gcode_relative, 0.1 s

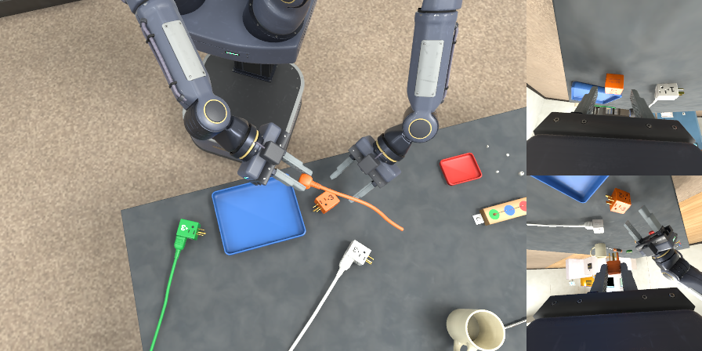R 523 348 204, 9 86 -50, -99 12 2, 23. L 464 451 58, 57 -42 -71, 59 81 -1, 60. Camera 750 348 936, -27 -10 -96, -31 95 -1

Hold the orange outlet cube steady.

T1 G91 G1 X-3.6 Y5.5 Z1.3 A0.0 B3.0 C-1.4 S0.0
